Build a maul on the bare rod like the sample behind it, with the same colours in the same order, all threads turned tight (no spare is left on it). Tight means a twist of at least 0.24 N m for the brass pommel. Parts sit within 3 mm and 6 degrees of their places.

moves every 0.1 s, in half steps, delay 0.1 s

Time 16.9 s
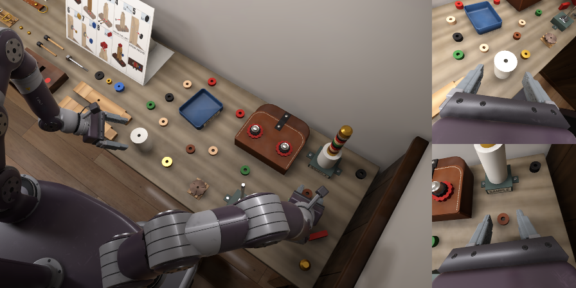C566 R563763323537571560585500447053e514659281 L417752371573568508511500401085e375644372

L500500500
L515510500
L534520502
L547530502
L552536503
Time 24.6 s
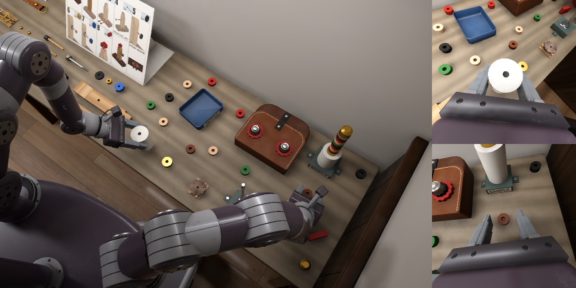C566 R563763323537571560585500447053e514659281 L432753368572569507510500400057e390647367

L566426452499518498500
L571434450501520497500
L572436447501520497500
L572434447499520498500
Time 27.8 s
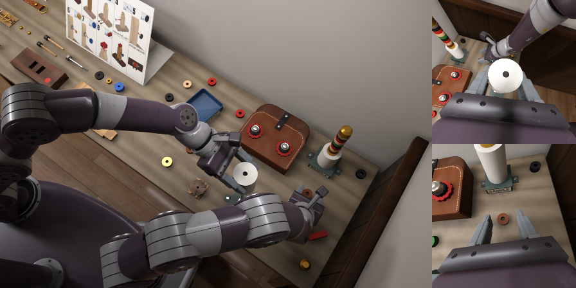C566 R563763323537571560585500447053e514659281 L512701313563568464450500413057e416626320

L496502500
L495502498
L495506498
L497508499
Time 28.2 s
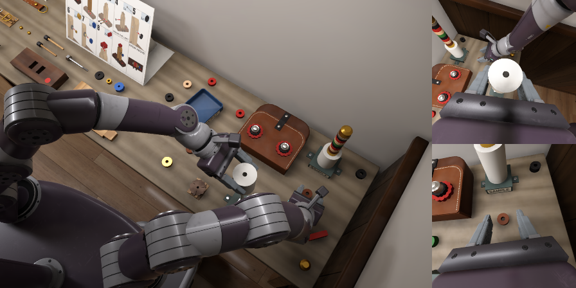C566 R563763323537571560585500447053e514659281 L511702313563568464450500413057e417627320

L497504499
hold
hold
hold
hold
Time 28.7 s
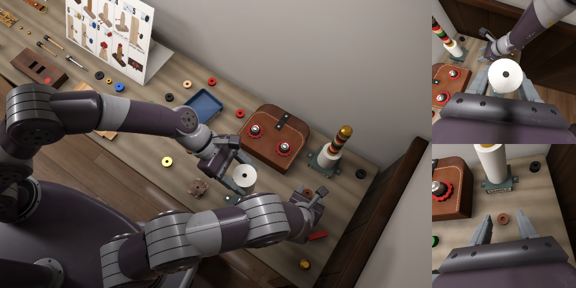C566 R563763323537571560585500447053e514659281 L511704313563568464450500413057e417627320

hold
L495496498
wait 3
L496518500
L496542500
L497562499
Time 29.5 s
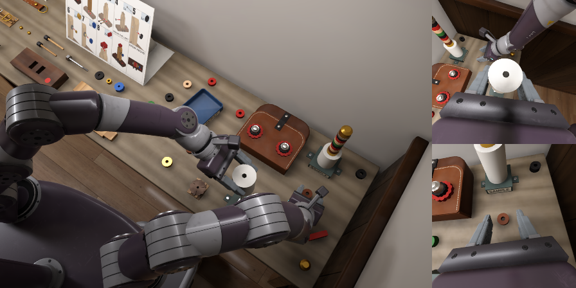C566 R563763323537571560585500447053e514659281 L511704313563568464450500413057e418628321

L497574499
L497580499
L496580500
L495580498
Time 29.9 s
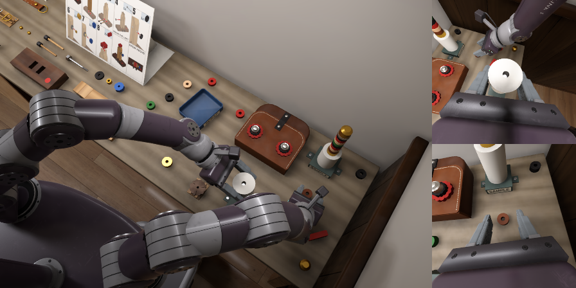C566 R563763323537571560585500447053e514659281 L512721313563568464450500413057e424635322

L496580500
L496580500
L496578500
L495578498
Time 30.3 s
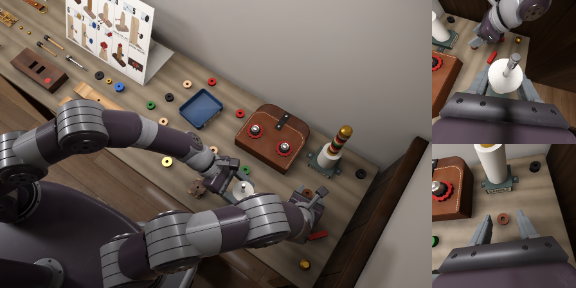C566 R563763323537571560585500447053e514659281 L511739313563568464450500413057e431647324

L495572498
L496556500
L497540499500500500529
L497520499
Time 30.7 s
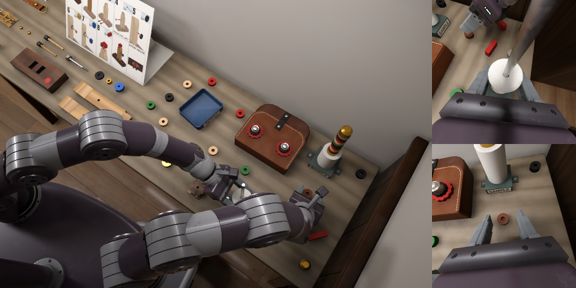C566 R563763323537571560585500447053e514659281 L511755313564568464450500413057e435659325

hold
hold
hold
hold
L477498508
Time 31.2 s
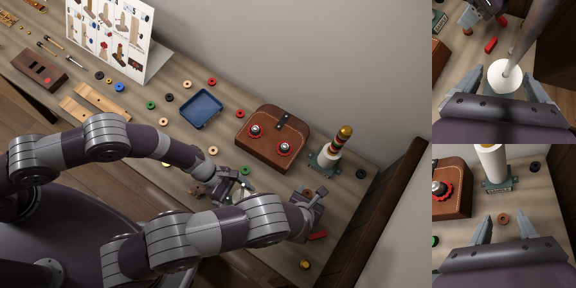C566 R563763323537571560585500447053e514659281 L511758313563568464450500413086e436661325

L456498520
L436498534
L423500542
L413498546
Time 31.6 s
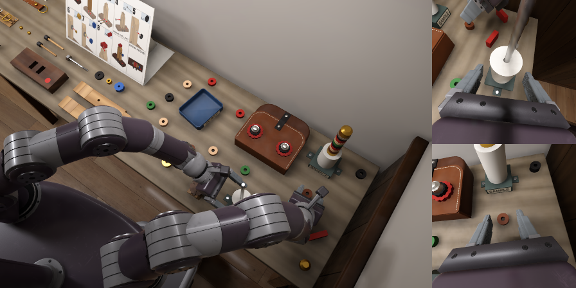C566 R563763323537571560585500448053e514659281 L503758317564568464451500413086e433658329

L410496548500500500493
L411492550500492500500
L413488551499484503493
L412486552499480503500
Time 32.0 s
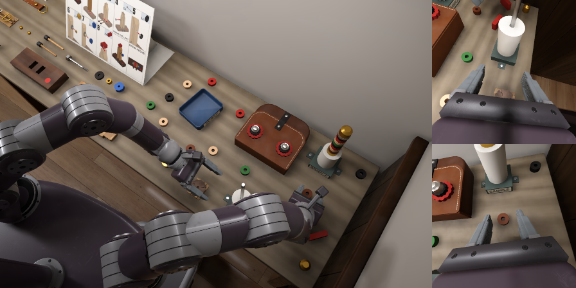C566 R563763323537571560585500448053e514659281 L485757328565568466453500412079e425652338

L412484554501480502493
L413484555501480502500
L412484554501480502493
L412486554501480502500
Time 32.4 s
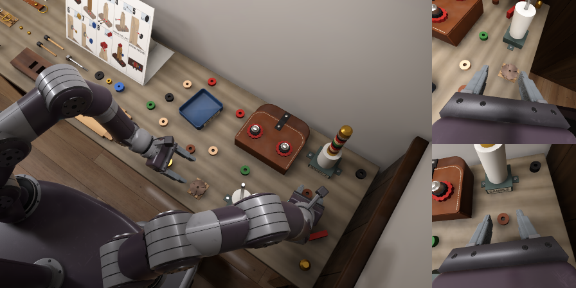C566 R563763323537571560585500448053e514659281 L467754340569569476467500406066e415646346

L414492553501480502500
L424518546501484502500
L442544536500488500500
L466552522
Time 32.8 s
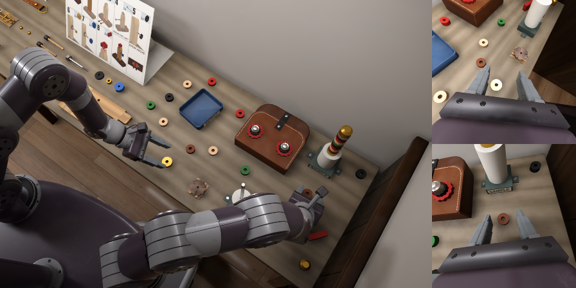C566 R563763323537571560585500448053e514659281 L449753351571569486481500402059e403645355

L486544509500498500497
L496528500501500502500
L497514497
hold
